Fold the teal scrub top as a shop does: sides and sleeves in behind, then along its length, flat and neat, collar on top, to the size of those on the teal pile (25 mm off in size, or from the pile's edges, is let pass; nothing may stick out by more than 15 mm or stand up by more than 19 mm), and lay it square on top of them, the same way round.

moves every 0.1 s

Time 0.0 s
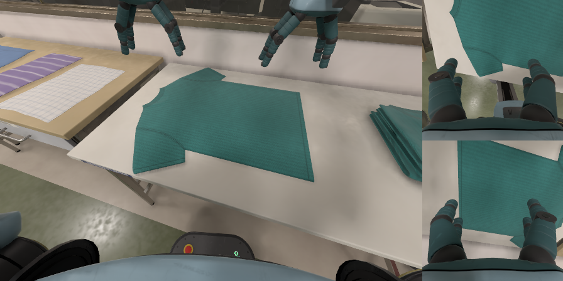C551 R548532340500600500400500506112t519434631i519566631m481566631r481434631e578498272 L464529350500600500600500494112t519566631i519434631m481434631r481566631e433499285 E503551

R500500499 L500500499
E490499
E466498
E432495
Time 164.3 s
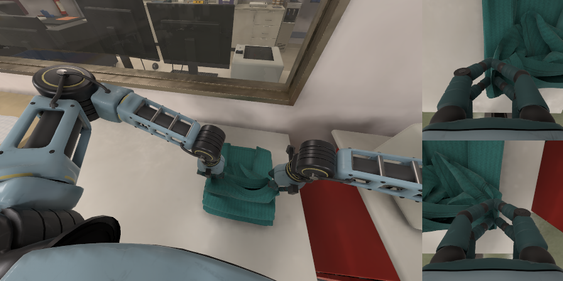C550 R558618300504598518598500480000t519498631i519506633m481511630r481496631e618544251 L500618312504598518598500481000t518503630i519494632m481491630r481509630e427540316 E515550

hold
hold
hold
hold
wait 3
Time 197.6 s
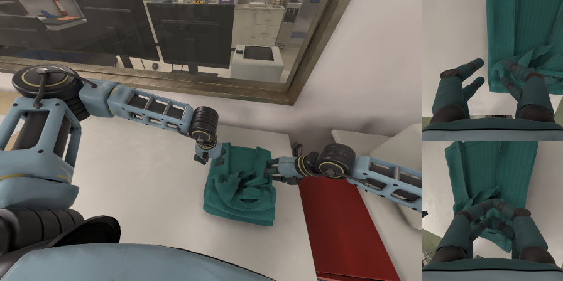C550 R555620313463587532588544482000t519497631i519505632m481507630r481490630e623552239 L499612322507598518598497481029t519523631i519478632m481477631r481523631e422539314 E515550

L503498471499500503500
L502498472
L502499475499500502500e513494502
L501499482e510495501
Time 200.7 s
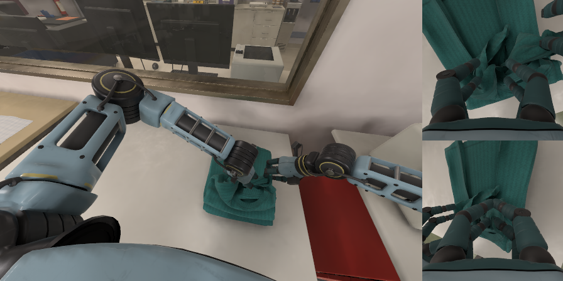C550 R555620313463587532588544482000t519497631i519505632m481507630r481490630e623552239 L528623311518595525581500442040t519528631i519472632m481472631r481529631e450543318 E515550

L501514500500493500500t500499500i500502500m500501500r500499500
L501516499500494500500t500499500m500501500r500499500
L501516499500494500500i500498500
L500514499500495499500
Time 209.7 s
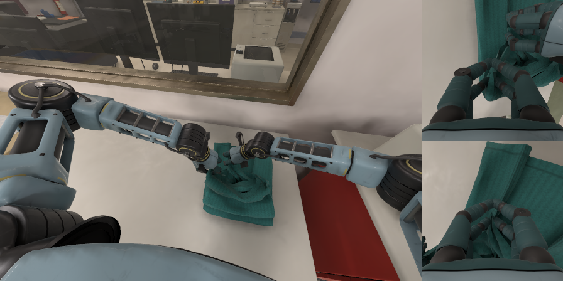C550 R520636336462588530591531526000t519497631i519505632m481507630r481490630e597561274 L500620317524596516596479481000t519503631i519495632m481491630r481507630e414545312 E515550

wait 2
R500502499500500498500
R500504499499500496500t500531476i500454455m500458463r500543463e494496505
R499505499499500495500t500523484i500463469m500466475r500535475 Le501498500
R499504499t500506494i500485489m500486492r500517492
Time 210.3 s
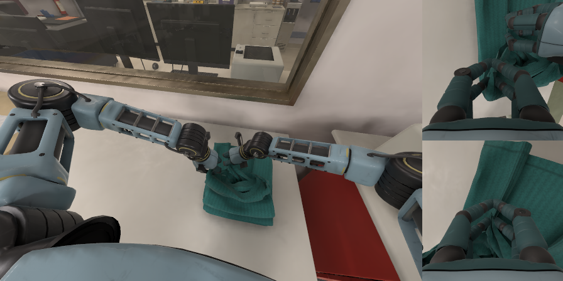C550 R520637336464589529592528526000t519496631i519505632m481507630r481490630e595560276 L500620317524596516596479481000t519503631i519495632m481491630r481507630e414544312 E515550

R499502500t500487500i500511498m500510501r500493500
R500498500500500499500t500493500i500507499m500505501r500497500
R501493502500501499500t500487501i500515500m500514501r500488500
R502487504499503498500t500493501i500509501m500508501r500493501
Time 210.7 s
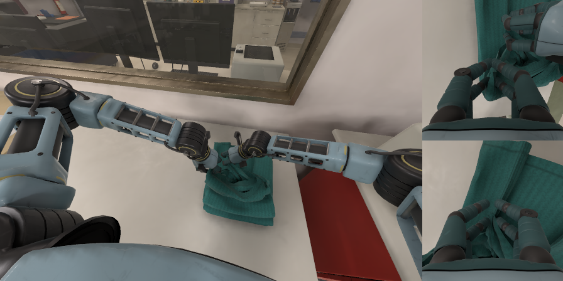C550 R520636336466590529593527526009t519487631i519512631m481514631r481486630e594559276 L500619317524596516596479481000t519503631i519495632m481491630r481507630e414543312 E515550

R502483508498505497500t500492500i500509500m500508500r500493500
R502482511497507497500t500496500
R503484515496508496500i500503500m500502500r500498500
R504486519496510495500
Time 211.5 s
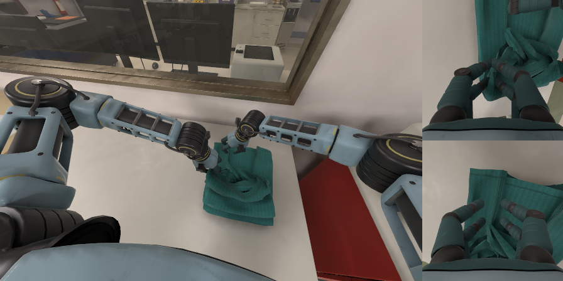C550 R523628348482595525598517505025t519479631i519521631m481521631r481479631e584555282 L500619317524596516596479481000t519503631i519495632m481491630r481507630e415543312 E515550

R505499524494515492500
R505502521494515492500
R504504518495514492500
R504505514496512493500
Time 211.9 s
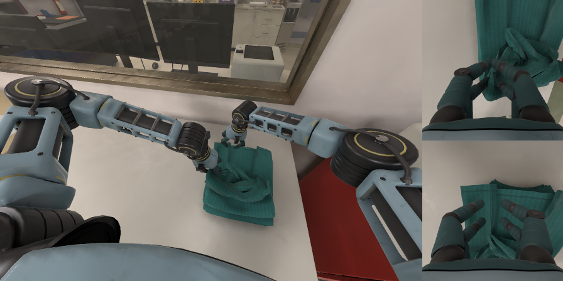C550 R525629356494598520599508488025t519479631i519521631m481521631r481479631e573556286 L500619317524596516596479481000t519503631i519495632m481491630r481507630e415543312 E515550

R503504509498508495500
hold
hold
hold
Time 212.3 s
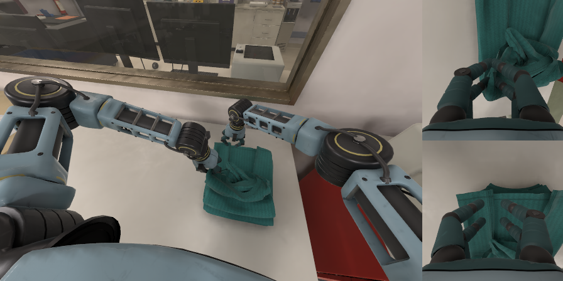C550 R525630358500598518598504481025t519479631i519521631m481521631r481479631e567557287 L500619317524596516596479481000t519503631i519495632m481491630r481507630e415543312 E515550

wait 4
R501499498
hold
hold
hold
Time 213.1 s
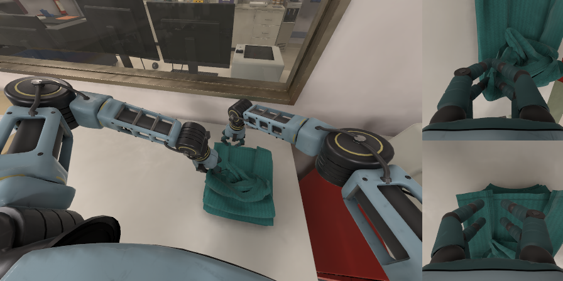C550 R525630358500598518598504481025t519479631i519521631m481521631r481479631e567557287 L500619317524596516596479481000t519503631i519495632m481491630r481507630e415543312 E515550

R500502500500500499500
R500505501501500498500
R500509503502500497500
R500512504502500497500
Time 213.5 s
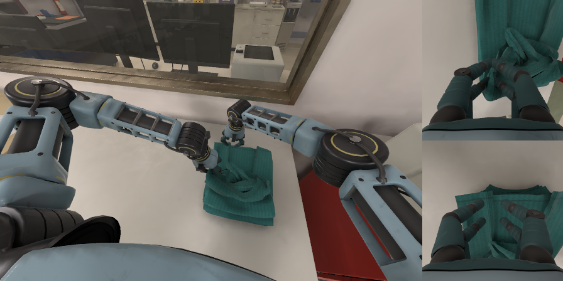C550 R525631359501598519598502481025t519479631i519521631m481521631r481479631e565557287 L500619317524596516596479481000t519503631i519495632m481491630r481507630e415543312 E515550

R501515504
R500516503501500498500
R501517502
R500516501
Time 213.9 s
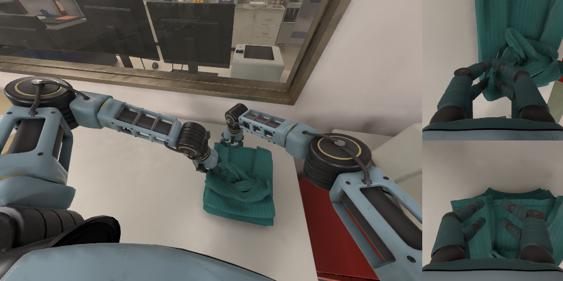C550 R525637361504598520598500481025t519479631i519521631m481521631r481479631e561561287 L500619317524596516596479481000t519503631i519495632m481491630r481507630e415543312 E515550

R501515500
R501513499501500500500
R502509499
Rt500501500i500499500m500498500r500501500
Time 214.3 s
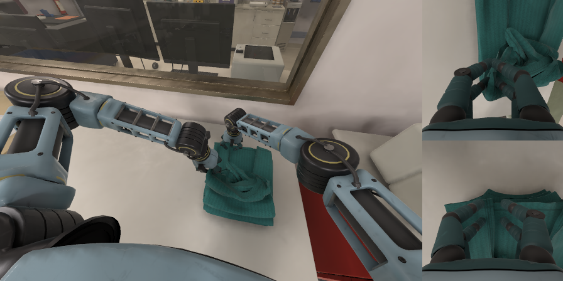C550 R525641361504598520598500481025t519479631i519521631m481521631r481479631e559564286 L500619317524596516596479481000t519503631i519495632m481491630r481507630e415543312 E515550

R503501498m500499500r500500501
R503500498i500500501
R504500498t500507498i500489497m500488497r500512497
R504500498t500515494i500476490m500476490r500525489
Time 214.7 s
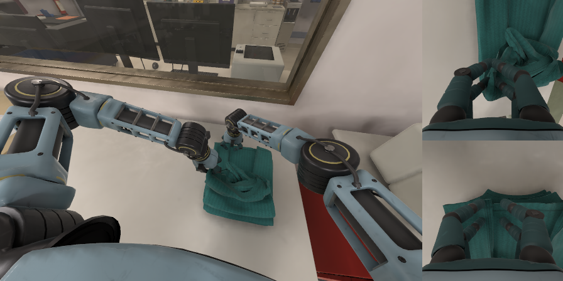C550 R526642361504598520598500481022t519481631i519519631m481519631r481480631e560564286 L500619317524596516596479481000t519503631i519495632m481491630r481507630e415543312 E515550

R504500498t500524489i500465480m500465480r500537479
R504499498t500522489i500468480m500468480r500533479
R504499497t500515493i500480488m500474484r500526484
Rt500511496i500486493m500479489r500522489
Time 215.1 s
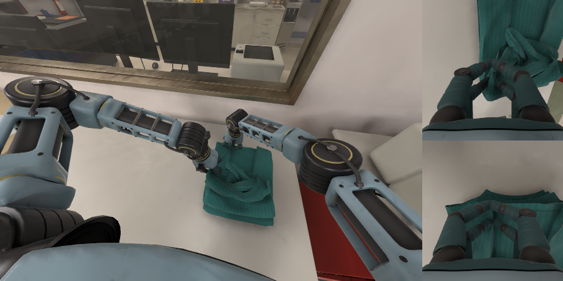C550 R527642361504598520598500481000t519492626i519502625m481507627r481491627e561564286 L500619317524596516596479481000t519503631i519495632m481491630r481507630e415543312 E515550

R503499498t500517491i500478485m500471480r500530480
R503499498t500520488i500473480m500467475r500534475
Rt500522486i500470477m500464472r500536472
R503499498t500496503i500504504m500499501r500501501
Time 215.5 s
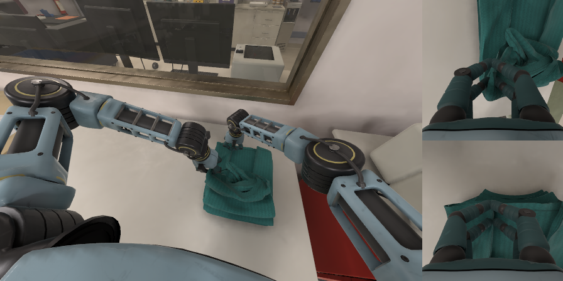C550 R528642361504598520598500481000t519493627i519502625m481508628r481492628e562563286 L500619317524596516596479481000t519503631i519495632m481491630r481507630e415543312 E515550

Rt500508497i500488494m500483491r500518491
Rt500519489i500474481m500469478r500532478
Rt500523486i500470477m500466474r500535474
Rt500499503i500504505m500506503r500495503
hold
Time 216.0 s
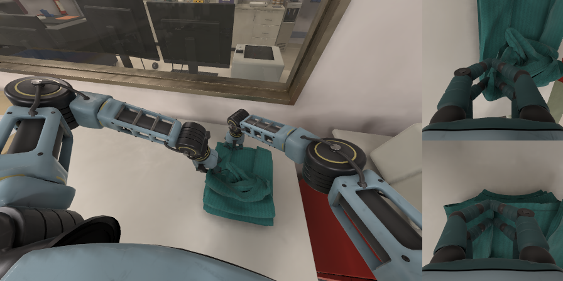C550 R528642361504598520598500481000t519492629i519502627m481508629r481492629e562563286 L500619317524596516596479481000t519503631i519495632m481491630r481507630e415543312 E515550

Ri500503504r500495502
Rt500504500i500498501
Rt500505500i500496500
Rt500506500i500495500
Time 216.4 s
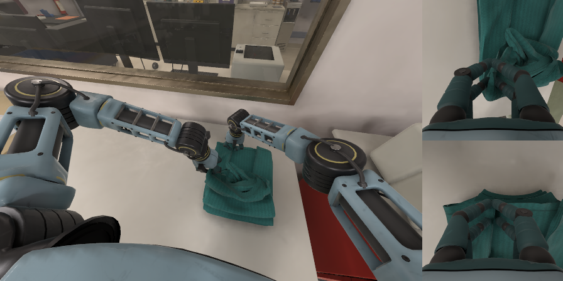C550 R528642361504598520598500481000t519492632i519505631m481513631r481489630e562563286 L500619317524596516596479481000t519503631i519495632m481491630r481507630e415543312 E515550

Rt500506500i500495500
Rt500506498i500495498m500498499r500500501
Rt500517491i500476486m500477489r500520491
Rt500528481i500460468m500461474r500536476
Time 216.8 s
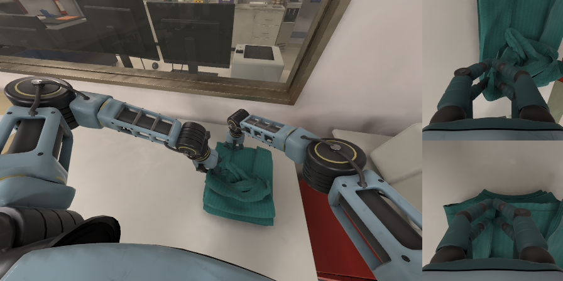C550 R528642361504598520598500481000t519495632i519506633m481509630r481491630e562563286 L500619317524596516596479481000t519503631i519495632m481491630r481507630e415543312 E515550

Rt500534473i500453454m500458463r500541464
Rt500533474m500459464
Rt500532475
hold
hold
R500498499
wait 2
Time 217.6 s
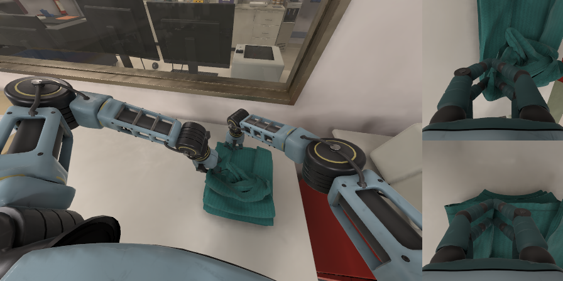C550 R528642361504598520598500481000t519497631i519505632m481508629r481492629e562563286 L500619317524596516596479481000t519503631i519495632m481491630r481507630e415543312 E515550

R501499498
hold
hold
R501497499499500498500
R501495499497500496500t500531476i500454455m500460465r500540465
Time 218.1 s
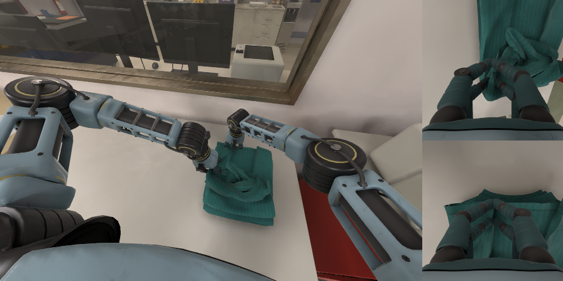C550 R528641361504598520598500481000t519497631i519505632m481508629r481492629e562563286 L500619317524596516596479481000t519503631i519495632m481491630r481507630e415543312 E515550

R502494499495500494500t500523484i500463469m500467476r500533476
R502495499494501493500t500506495i500485489m500486493r500514493
R503496499493501492500t500487500i500510498m500508501r500492501e449508492
R503497498t500486501i500513500m500511502r500489502e452508493
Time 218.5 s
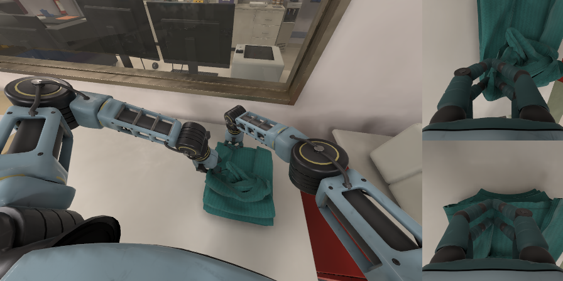C550 R529640361511598514598491481000t519493630i519506631m481508629r481491630e552564286 L500619317524596516596479481000t519503631i519495632m481491630r481507630e415543312 E515550

R502497497497500496500i500512501m500513502r500488502e465506493
Rm500508501r500492501
Rm500503500r500498500
Rm500499500
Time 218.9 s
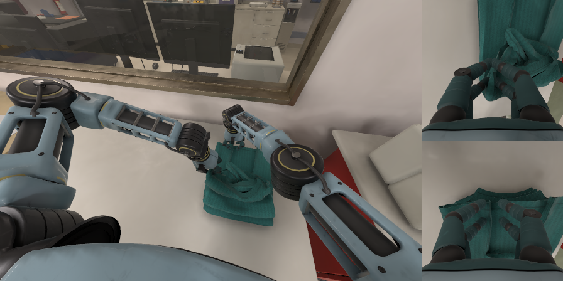C550 R529640361515598511597488481019t519482632i519517631m481519631r481481631e544566284 L500620317524596516596479481000t519503631i519495632m481491630r481507630e415543312 E515550

Rm500499500
hold
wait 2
R506500496
R510500495
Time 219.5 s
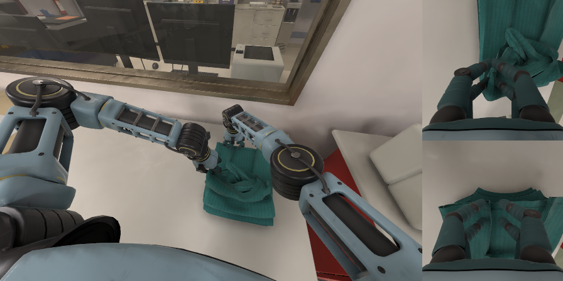C550 R530640361515598511597487481019t519482632i519518632m481518631r481482631e545566284 L500620317524596516596479481000t519503631i519495632m481491630r481507630e415543312 E515550

R516500493
R519500492
R521499491
R522498491500500501500
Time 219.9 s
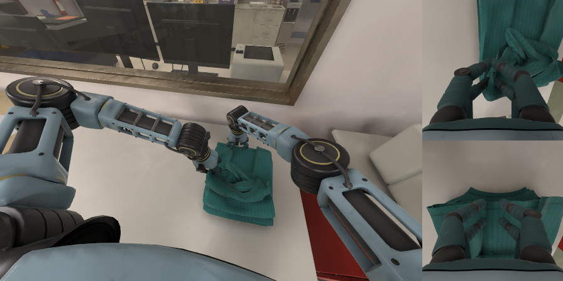C550 R535641359515598511597487481019t519482632i519518632m481518631r481482631e557563286 L500620317524596516596479481000t519503631i519495632m481491630r481507630e415543312 E515550

R525492488499501505500
R529487483497501509500
R535484477496501513500
R539485472495500516500
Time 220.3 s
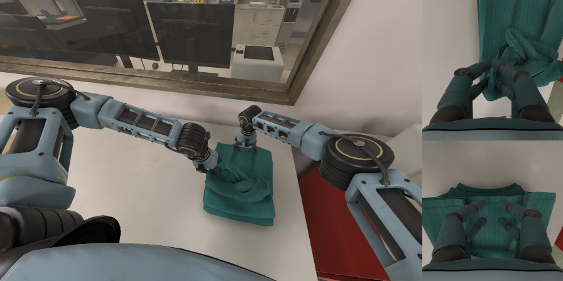C550 R543638355508599509598494480020t519482632i519518632m481518631r481482631e573559285 L500620317524596516596479481000t519503631i519495632m481491630r481507630e415543312 E515550

R541490469495500518500
R541496467496499519500
R535504471497499518500
R529510476498499517500
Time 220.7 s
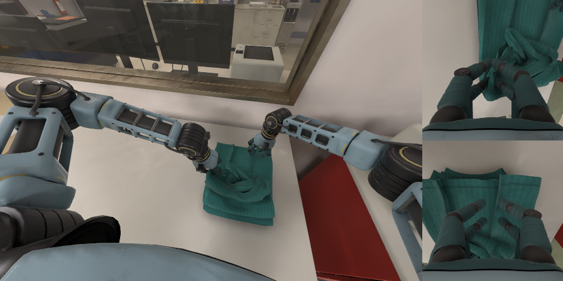C550 R554636347491599506598510481020t519482632i519518632m481518631r481482631e594558277 L500620317524596516596479481000t519503631i519495632m481491630r481507630e414543312 E515550

R519514484499500514500
R512515490500500510500
R506513495
R502509497
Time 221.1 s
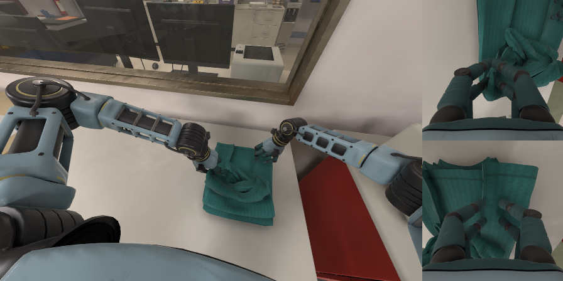C550 R560641342476597505595525481020t519482632i519518632m481518631r481482631e600562271 L500620317524596516596479481000t519503631i519495632m481491630r481507630e414543312 E515550

R501504498500500501500
hold
hold
R500500499
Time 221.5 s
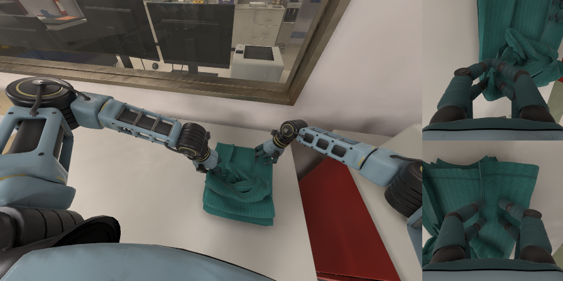C550 R560642341475597505595526481019t519482632i519517631m481518631r481482631e600563271 L500620317524596516596479481000t519503631i519495632m481491630r481507630e414543312 E515550

Ri500501499
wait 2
R498500499
R495500500
R493500500
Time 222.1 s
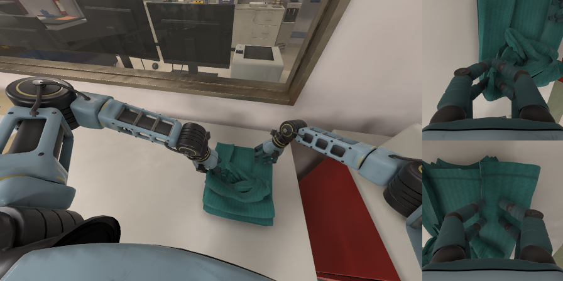C550 R560642342475597505595526481020t519482632i519518630m481518631r481482631e600563271 L500620317524596516596479481000t519503631i519495632m481491630r481507630e414543312 E515550

R491500501i500501501
R489500501
R489500501
R490500501
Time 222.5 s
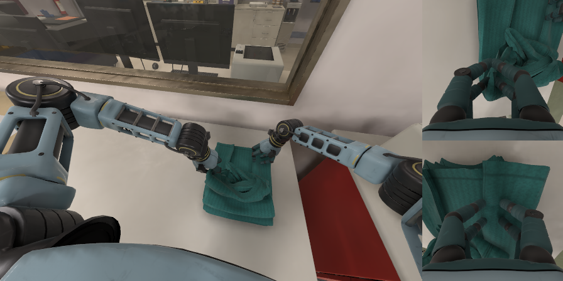C550 R556642342475597505595526481021t519482632i519519631m481518631r481482631e599563273 L500620317524596516596479481000t519503631i519495632m481491630r481507630e414543312 E515550

R492500500
R494500500i500499500
Ri500498500
hold
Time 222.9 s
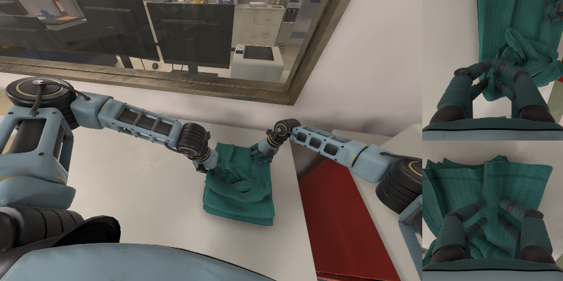C550 R555642343475597505595525481021t519482632i519519631m481518631r481482631e598563273 L500620317524596516596479481000t519503631i519495632m481491630r481507630e414543312 E515550

hold
Ri500498500
hold
hold
Rm500500501
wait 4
R499496499501500499500
R499492498502500498500t500499499i500501499m500501499r500499500
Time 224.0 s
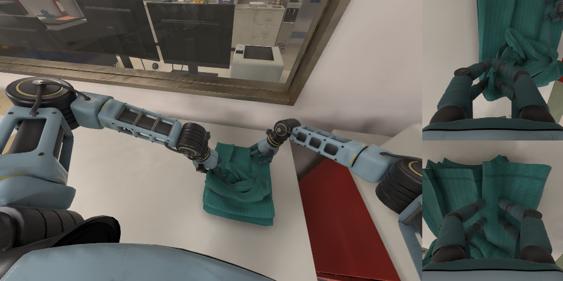C550 R555642342475597505595525481020t519482632i519518631m481518632r481482631e598563273 L500620317524596516596479481000t519503631i519495632m481491630r481507630e414543312 E515550

R500486497503500497500
R501479496504500496500t500498500i500503500m500503499r500498500
R501474493504499495500m500502500
R501471490504499494500t500498500i500503500m500503500r500498500
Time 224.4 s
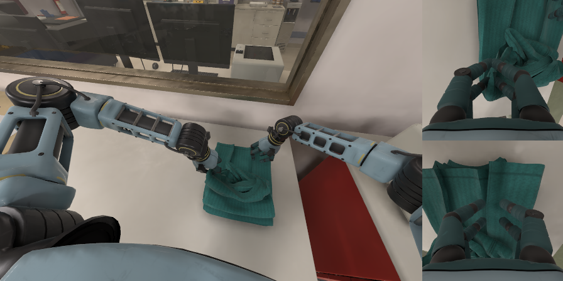C550 R555636342479597509596522482023t519480631i519519631m481520631r481480631e600559272 L500620317524596516596479481000t519503631i519495632m481491630r481507630e414543312 E515550

R502469486505498493500i500502500r500498500
R502469482506498492500t500498500i500502500r500498500
R503470475506497492500
R503471469505497493500t500498500i500502500m500501500r500498500
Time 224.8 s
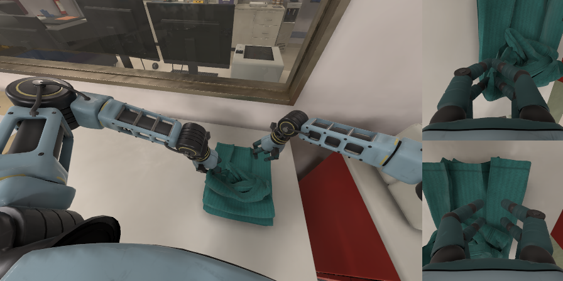C550 R556627337487598515598515485027t519478631i519521631m481522631r481478631e606552268 L500620317524596516596479481000t519503631i519495632m481491630r481507630e414543312 E515550

R503474464505496493500t500499500r500499500
R503478462505496493500
R502485471
hold
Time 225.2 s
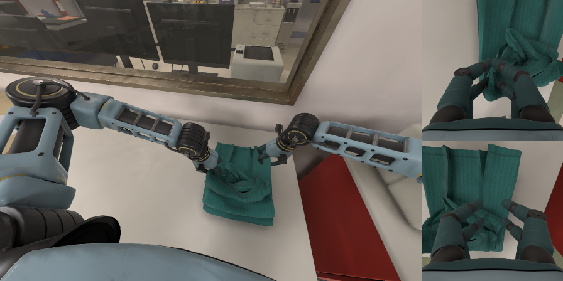C550 R557619326494598520599509490029t519477631i519523631m481523631r481477631e612547261 L500620317524596516596479481000t519503631i519495632m481491630r481507630e414544312 E515550

hold
hold
hold
hold
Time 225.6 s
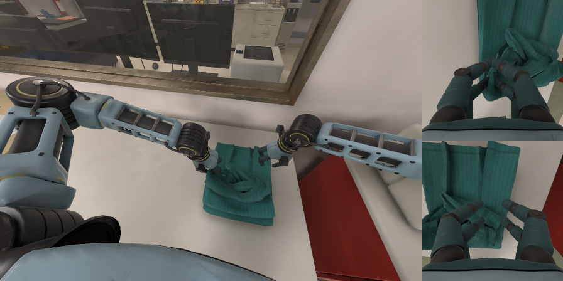C550 R557619325494598520599508490029t519477631i519523631m481523631r481477631e612547260 L500620317524596516596479481000t519503631i519495632m481491630r481507630e414543312 E515550

hold
R499497487501499498500t500499500m500501500r500499500
R499494476502498496500i500501500e507492490
R499493467503498495500
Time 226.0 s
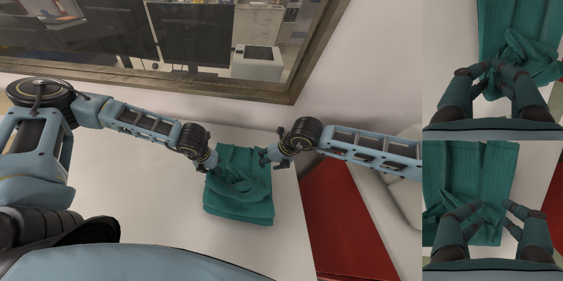C550 R557618320496598521599506492031t519476631i519523631m481523631r481477631e613546259 L500620317524596516596479481000t519503631i519495632m481491630r481507630e414544312 E515550

R498494465503498495500
R498496467502498495500
R498497472501498496500
R498498481
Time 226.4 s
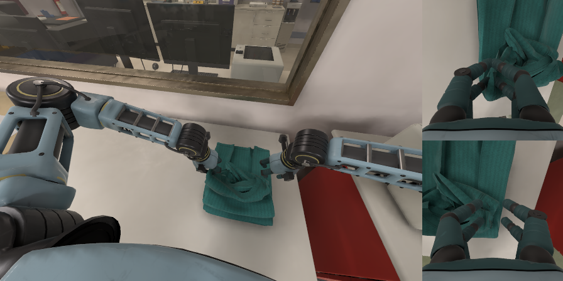C550 R556616311501597524600501494031t519476631i519524631m481523631r481476631e616545255 L500620318524596516596479481000t519503631i519495632m481491630r481507630e414544312 E515550

hold
hold
R500500498500500500500
R500500499
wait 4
R499500500
hold
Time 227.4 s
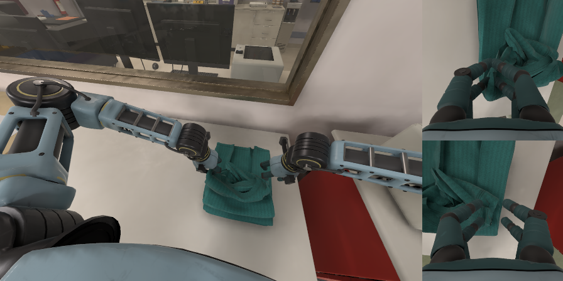C550 R556617309501597524600500494031t519476631i519524631m481523631r481476631e617545254 L500620317524596516596479481000t519503631i519495632m481491630r481507630e414544312 E515550

hold
hold
R498504498500502500500
R497509496500503500500
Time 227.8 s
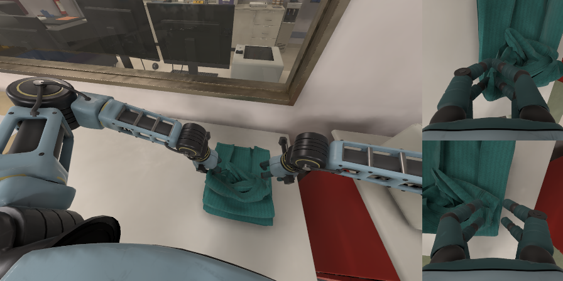C550 R556617309501597524600500493031t519476631i519524631m481523631r481476631e617545254 L500620317524596516596479481000t519503631i519495632m481491630r481507630e414544312 E515550

R496516495500505500500
R496520494500506500500
R496523494500506500500
R497523495501505500500
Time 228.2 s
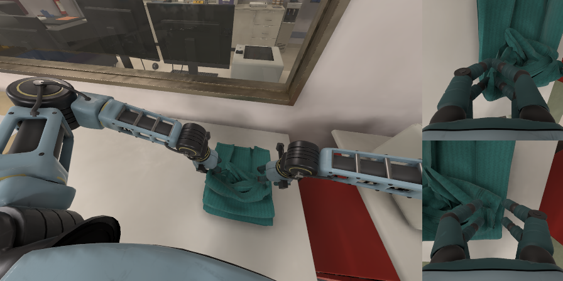C550 R555624308503597524599500487031t519476631i519524631m481523631r481476631e616547256 L500620317524596516596479481000t519503631i519495632m481491630r481507630e414544312 E515550

R498522496501504500500
R499519497
R499513498500502500500
R498507499t500501500i500499500m500498500r500502500
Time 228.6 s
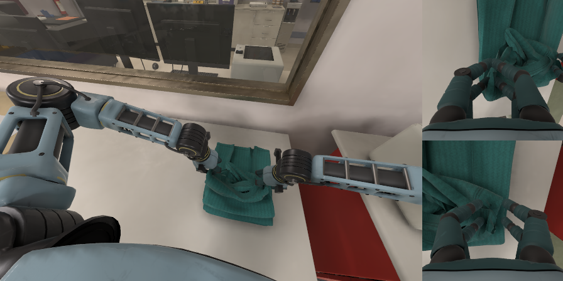C550 R555630307504597524599500484031t519476631i519524631m481523631r481476631e615551257 L500620317524596516596479481000t519503631i519495632m481491630r481507630e414544312 E515550

Rm500499500r500501500
hold
R499499499t500506499i500491498m500492498r500509498
R498499499t500505500i500496500m500496500r500504500
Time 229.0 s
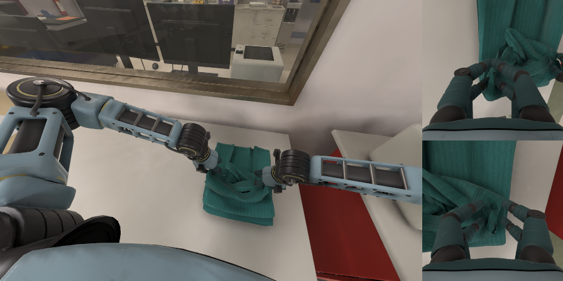C550 R554630307504597524599500484024t519480631i519520630m481520630r481481631e614551258 L500620317524596516596479481000t519503631i519495632m481491630r481507630e415544312 E515550

Rt500502500i500498500m500498500r500502500
R498500500t500508497i500488496m500488496r500512496
R498500500t500503500i500497500m500497500r500503500
Rt500507498i500490497m500489497r500511497
